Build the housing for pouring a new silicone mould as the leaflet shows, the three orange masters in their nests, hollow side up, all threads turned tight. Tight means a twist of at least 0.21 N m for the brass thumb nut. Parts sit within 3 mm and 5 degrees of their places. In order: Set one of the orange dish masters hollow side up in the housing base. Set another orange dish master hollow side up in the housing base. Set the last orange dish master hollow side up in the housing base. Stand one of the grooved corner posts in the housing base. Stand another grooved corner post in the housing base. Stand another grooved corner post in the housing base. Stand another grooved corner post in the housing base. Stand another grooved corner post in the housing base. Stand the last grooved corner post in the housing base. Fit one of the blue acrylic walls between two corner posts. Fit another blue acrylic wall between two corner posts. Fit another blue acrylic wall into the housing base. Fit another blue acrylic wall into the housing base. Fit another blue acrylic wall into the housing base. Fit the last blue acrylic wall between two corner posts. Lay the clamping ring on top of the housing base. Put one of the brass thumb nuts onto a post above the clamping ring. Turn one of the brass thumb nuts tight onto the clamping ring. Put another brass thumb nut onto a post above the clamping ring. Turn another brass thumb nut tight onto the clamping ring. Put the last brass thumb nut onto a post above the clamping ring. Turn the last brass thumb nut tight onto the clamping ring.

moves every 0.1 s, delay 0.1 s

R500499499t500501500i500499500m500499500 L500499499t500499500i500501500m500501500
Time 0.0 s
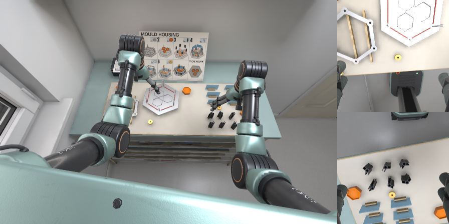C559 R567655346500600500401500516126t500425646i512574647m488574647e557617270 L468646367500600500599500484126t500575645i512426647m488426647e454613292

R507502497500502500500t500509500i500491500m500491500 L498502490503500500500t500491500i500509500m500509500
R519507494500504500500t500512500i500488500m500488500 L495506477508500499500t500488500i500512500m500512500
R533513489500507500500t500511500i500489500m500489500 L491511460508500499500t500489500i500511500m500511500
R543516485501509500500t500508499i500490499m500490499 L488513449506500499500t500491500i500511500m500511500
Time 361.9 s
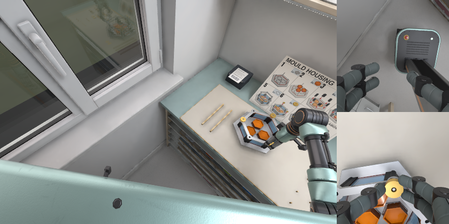C559 R621681315500600500406500467018t500482645i512516646m488518646e599617239 L441680262500600500599500484038t500528646i512473647m488473647e428601186

R499499499500557500500i500493498
R499499499500558500500
R499499499500557500500
R499499499500557500500t500508497i500494498m500492497
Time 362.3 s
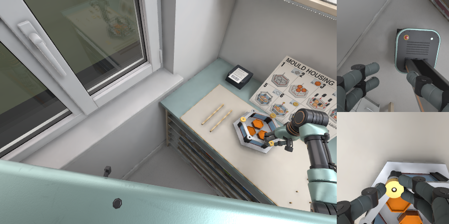C559 R621681315500600500411500547017t500482645i512516646m488518646e599617239 L441680262500600500599500484038t500528646i512473647m488473647e428601186

R499499499500559500500t500506498i500496498m500493498
R499499499500557500500
R499499499500558500500
R499499499500557500500
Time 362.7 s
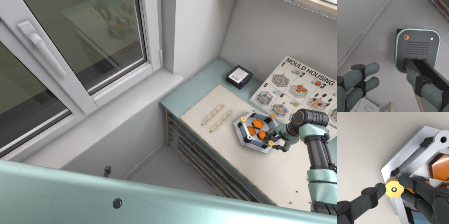C559 R620681315500600500465500594018t500482645i512516646m488518646e599617239 L441680262500600500599500484038t500528646i512473647m488473647e428601186

R499499499500558500500
R499499499500558500500
R500499499500557500500
R500499499500558501500t500507497i500494498m500492497
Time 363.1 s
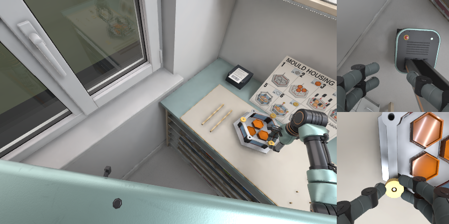C559 R620681315500600500556500583018t500482645i512516646m488518646e599617238 L441680262500600500599500484038t500528646i512473647m488473647e428601186

R500498499500557501500t500509497m500491497
R500498499500558500500t500510497i500493498
R500499499499558500500m500491497
R499498499500558500500
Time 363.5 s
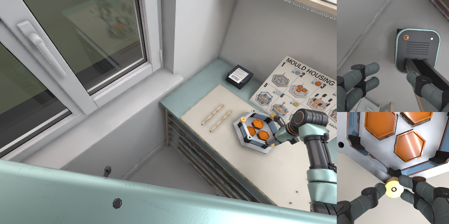C559 R620681315499600500599501514017t500482645i512516646m488518646e598617239 L441680262500600500599500484038t500528646i512473647m488473647e428601186

R499498499500557500500t500510496
R500499499500558500500
R500499499499557500500
R499498499500557500500
